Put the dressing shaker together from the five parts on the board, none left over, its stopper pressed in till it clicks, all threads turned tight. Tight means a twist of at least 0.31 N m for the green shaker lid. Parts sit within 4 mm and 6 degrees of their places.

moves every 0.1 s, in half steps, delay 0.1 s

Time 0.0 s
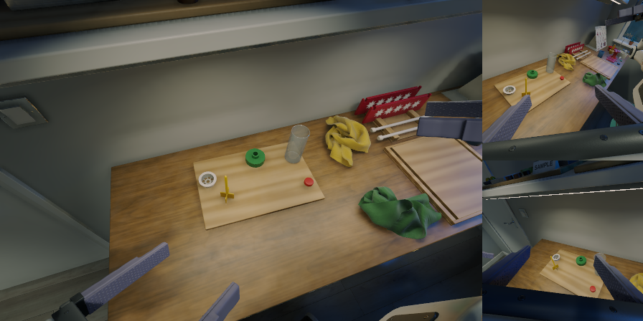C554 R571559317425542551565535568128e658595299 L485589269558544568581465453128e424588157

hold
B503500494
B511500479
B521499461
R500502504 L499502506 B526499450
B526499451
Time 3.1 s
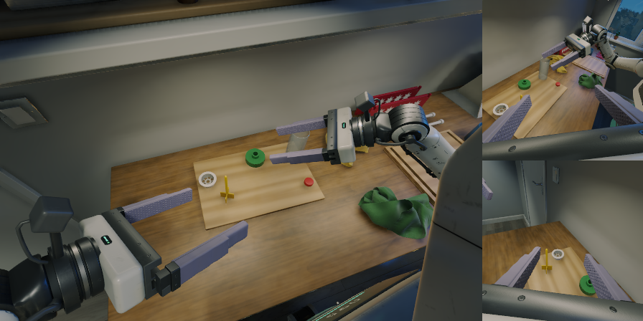C554 R519608342416550522527503596088e640617312 L490589291569544557572465440128e411588191

R409558475488532458500
R420550472487530464500
R435538473488524471500
R457526480492516480500
R473516486497508489500
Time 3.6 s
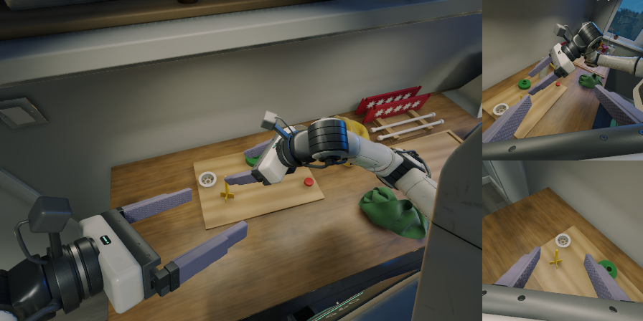C554 R497622335445577533551500586088e598613329 L490589291569544557572465440128e411588192

R488508494
hold
hold
R491514504499500502482
R482530509498500499460
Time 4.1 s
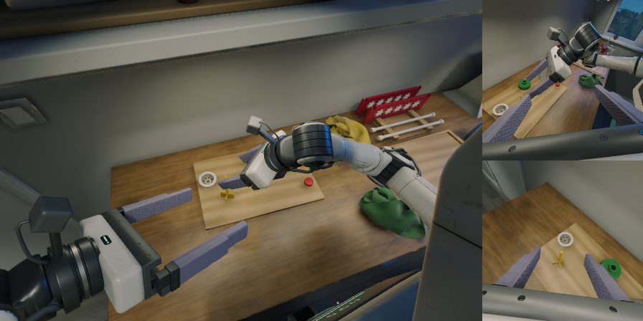C554 R495624334448578533553500585088e591612329 L490589291569544557572465440128e411588191

R477540513498500499460
R476542515500500500460
R483536511502500501460
R487528507502500501474
R491518504
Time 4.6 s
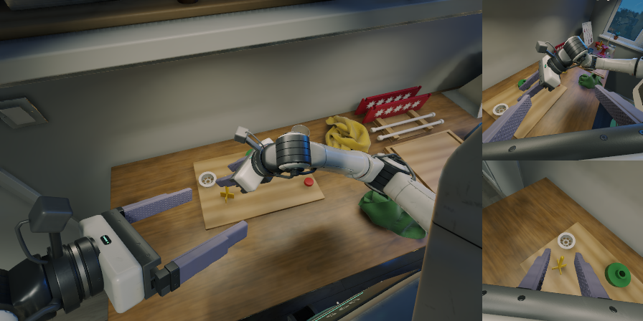C554 R489634337448579533553500585048e590616327 L490589291569544557572465440128e411588191

R494514503
hold
hold
R500500500499500502481
R500500500
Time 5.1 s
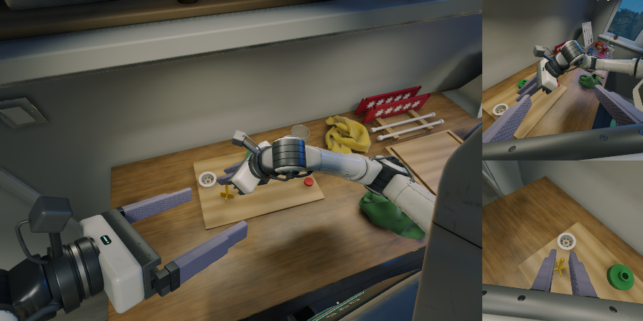C554 R488637338448579533553500585016e590618327 L490589291569544557572465440128e411588191

hold
hold
R500500500500500500497
hold
hold
R502480501500502500500
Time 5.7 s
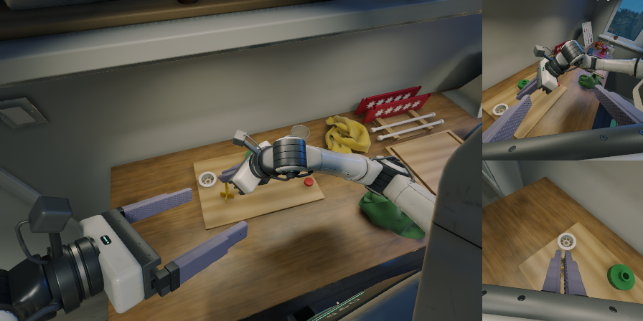C554 R488637338447578533553500585007e590618327 L490589291569544557572465440128e411588191

R508460506501506498500
R528444519501512498500
R550436533502520501500
R569434545504530502500
R580436553504538502500e545446521
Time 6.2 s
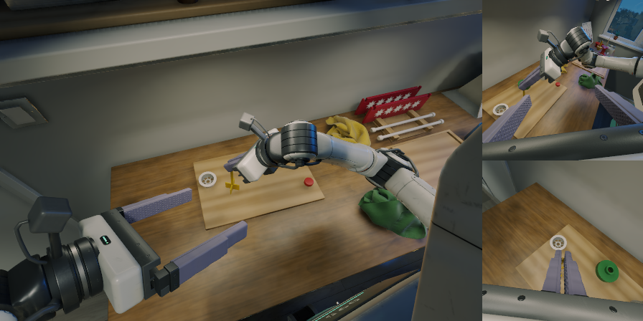C554 R494625342451578538561499579007e591612329 L490589291569544557572465440128e411588191

R587438559505542503500e556424522
R591442559507542504500e566420516
R589442558509540505500e570422509
R588442557508536506500e561440500
R576450549506528505500e550460495
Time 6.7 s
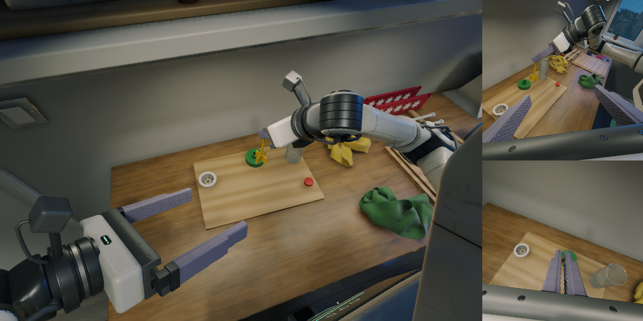C554 R518608358466573559586499551007e606593334 L490589291569544557572465440128e411589191

R563460540505520503500e547462493
R544472528504512502500e538472493
R527480517502508501500e518486496
R511492508e505494498
hold
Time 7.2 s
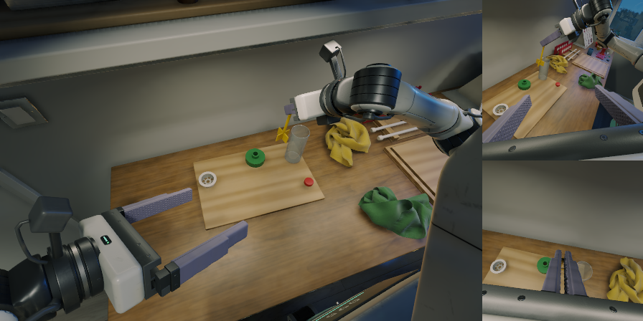C554 R533598367474570567593500536007e617585332 L490588291569544557572465440128e410589192

hold
hold
hold
hold
R518498509502500501500
R536498521
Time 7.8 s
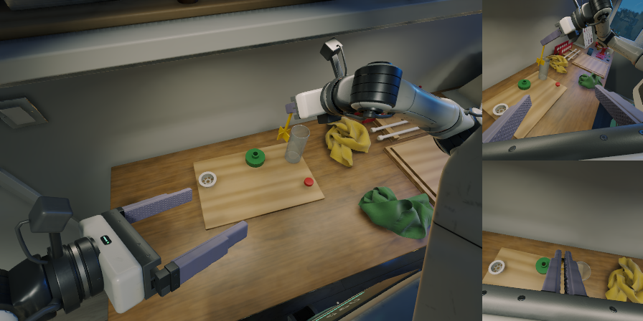C554 R534598368475570567594500535007e617585332 L490589291569544557572465440128e411588191

R550500529499500502500
R556500531498500504500
R548502529
R536504521501500503500
R524506515
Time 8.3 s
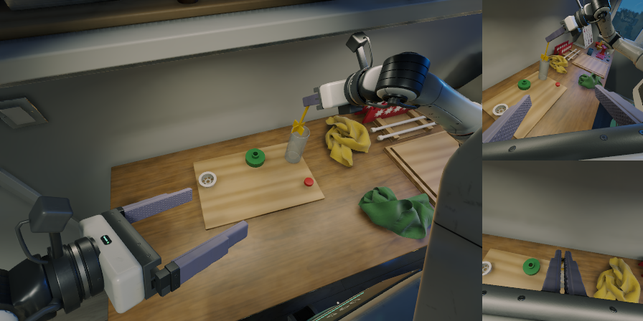C554 R547598375473569567594502535007e631587327 L490588291569544557572465440128e411588191

R513508509500500500500
R503516511493500496500
R497526514487500495500
R493532517483500493500
R494536515483500493500
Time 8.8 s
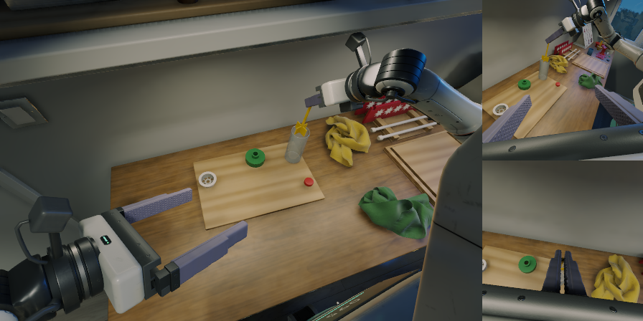C554 R549603379475574562594503535007e633588326 L490589291569544557572465440128e411588191

R495548509
R499562502498500499500
R502574501
R500580500
R500574500
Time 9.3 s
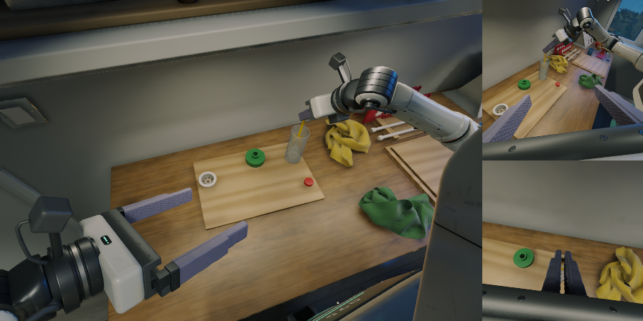C554 R548620381477578557594502535007e632593326 L490588291569544557572465440128e411588191

R501558498
R501546498
R500536500
R500528500
R500522500
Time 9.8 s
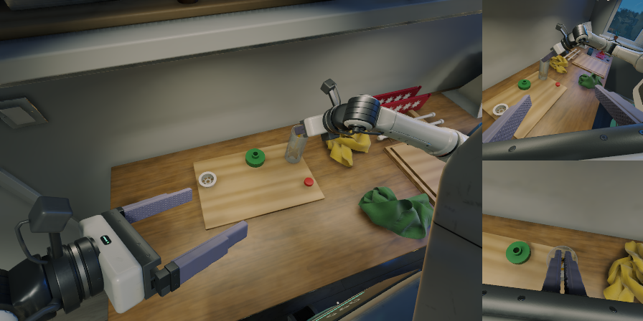C554 R548633381476578558594502535007e635599323 L490589291569544557572465440128e411588191

R500510500
hold
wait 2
R500500500498500499507
hold
hold
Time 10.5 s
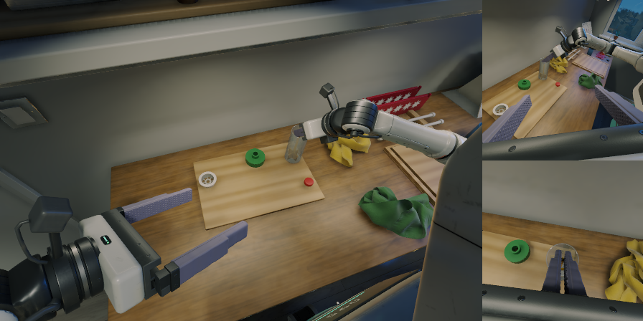C554 R548635381477579557594502535007e635600323 L490589291569544557572465440128e411588191

hold
R500498500
R501482498e504486502
R501464494
R494458490500498500503
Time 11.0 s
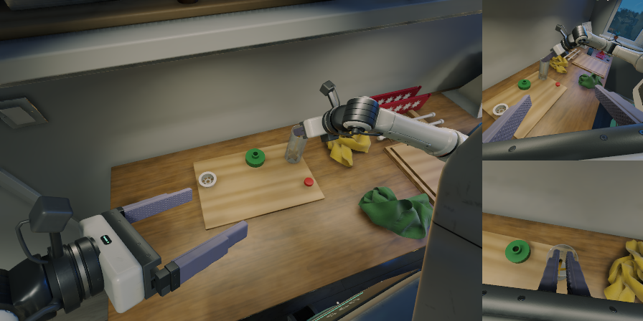C554 R549633380477579557594502535014e635598323 L490589291569544557572465440128e411588191

R484464487500496500511
R459482479498492499500
R432502471497486496521
R407520463497480496500
R392530457497474496520
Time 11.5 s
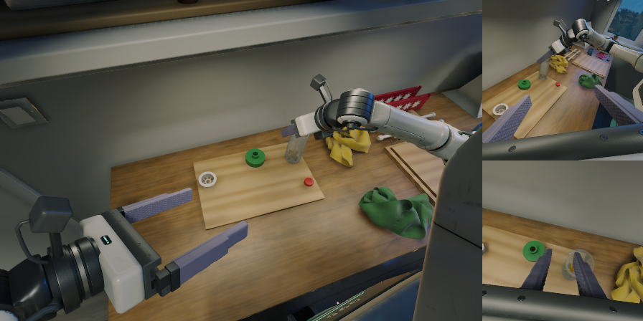C554 R537628374473580554590501543043e628597327 L490589291569544557572465440128e411588191

R386536454496468495500
R386538454496466495517
R386540454496464498500
R386538454498464499508
R386538454498466499500e424510503
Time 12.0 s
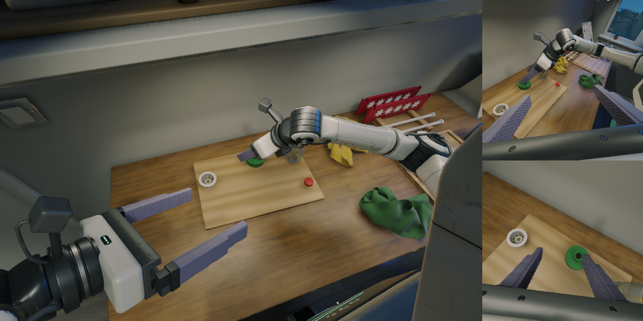C554 R506638362462583541573500569088e607602332 L490589291569544557572465440128e411588191

R388538455500470500500
R400534462501476503500
R416528467501482503500
R441518478499488502500
R464512486499494502500
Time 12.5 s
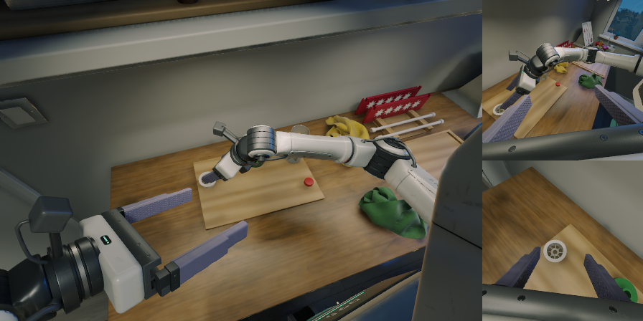C554 R479647351454583531555500584088e586605331 L490589291569544557572465440128e411588191

R483506493
R496502498502498501500
hold
R502500501500500500500
R497504501
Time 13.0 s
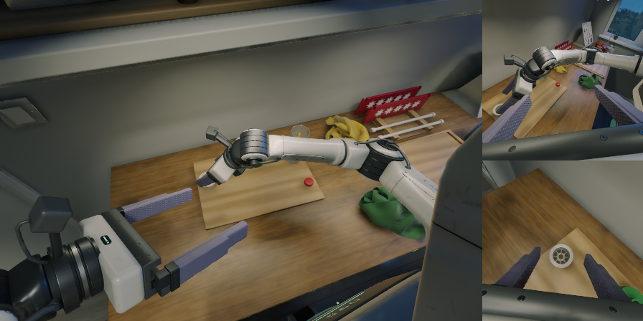C554 R476648350452583530553500585088e582606330 L490589291569544557572465440128e411588191

R493520505
R487540507500500500492
R486546509
R486540510500500500490
R487530507
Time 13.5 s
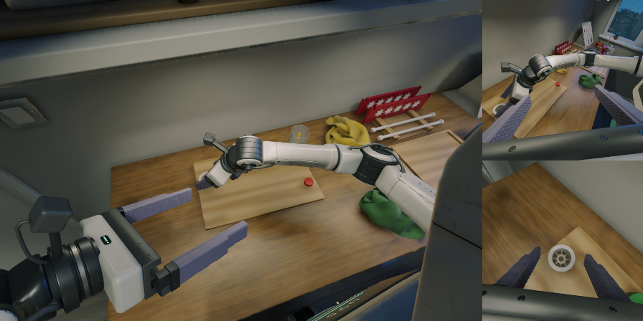C554 R473657352453583530553500585088e580609329 L490589291569544557572465440128e411588191

R491520504
R496510503
hold
hold
R500500500500500500478
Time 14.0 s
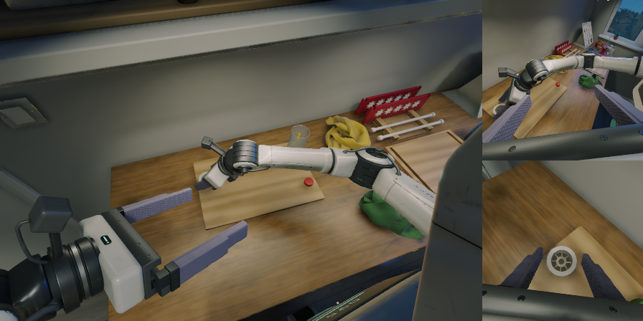C554 R471660353453583530553500585078e578610328 L490589291569544557572465440128e411588191

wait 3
R500500500500500500496
hold
hold
R504482500500502500500
R510462503500504500500
R530448507498510499500
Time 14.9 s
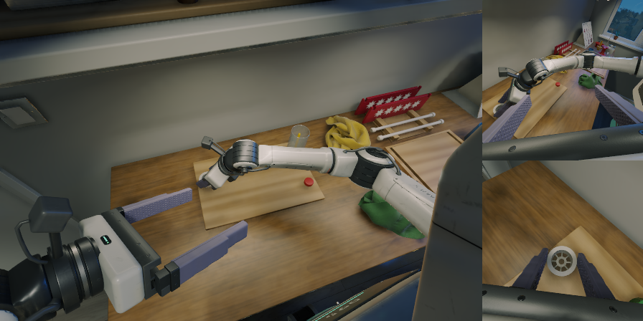C554 R472659353453583530553500585059e579610328 L490589291569544557572465440128e411588191

R554442513496516498500
R578440518497522496500
R593442521499528497500
R599448522499532497500
R602450524499534497500
